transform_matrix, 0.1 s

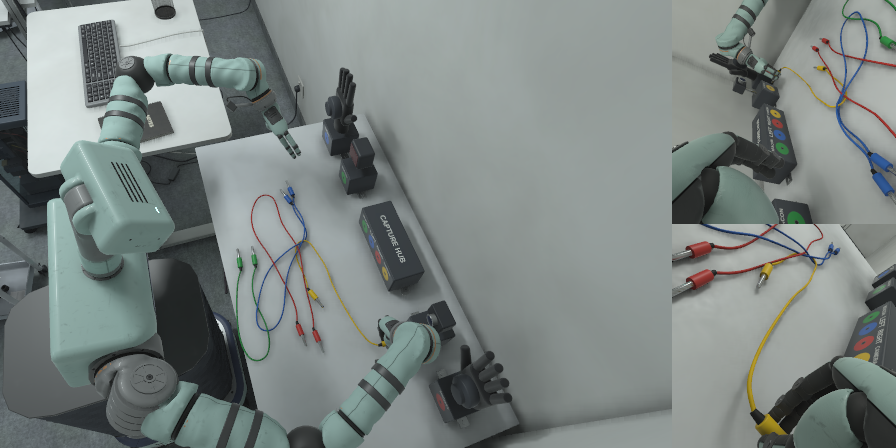R 612 -243 851, 5 -23 -97, 3 97 -23, 8, tips 13 29 104, 17 50 105, 4 50 105. L 519 320 969, 29 0 -96, -27 96 -8, 81, tips 13 10 103, 18 -89 104, 3 -90 105. Base. Camera 330 -427 1872, 23 45 -86, 94 -32 8
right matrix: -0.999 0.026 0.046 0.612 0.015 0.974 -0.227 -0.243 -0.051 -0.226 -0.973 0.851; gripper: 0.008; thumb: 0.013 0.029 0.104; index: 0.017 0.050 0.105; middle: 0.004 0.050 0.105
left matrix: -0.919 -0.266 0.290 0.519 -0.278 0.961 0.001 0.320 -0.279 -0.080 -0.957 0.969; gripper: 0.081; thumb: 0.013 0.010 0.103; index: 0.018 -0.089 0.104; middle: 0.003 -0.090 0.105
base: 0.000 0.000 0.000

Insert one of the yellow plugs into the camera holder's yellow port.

right matrix: -0.999 0.002 0.048 0.620 -0.009 0.970 -0.243 -0.246 -0.047 -0.243 -0.969 0.844; gripper: 0.000; thumb: 0.014 0.049 0.096; index: 0.017 0.037 0.100; middle: 0.003 0.044 0.103
left matrix: -0.920 -0.266 0.289 0.519 -0.278 0.961 -0.001 0.320 -0.278 -0.081 -0.957 0.969; middle: 0.003 -0.089 0.105
